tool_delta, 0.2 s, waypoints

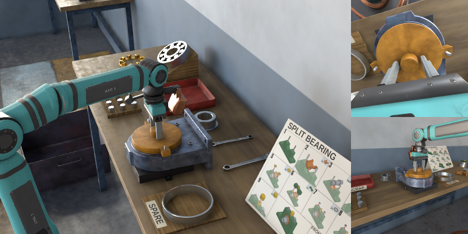R -110 921 1492, 0 100 0, -32 0 95, 58. Camera 1054, -2 50 86, 100 5 0

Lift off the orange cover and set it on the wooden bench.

R500500498500500500475
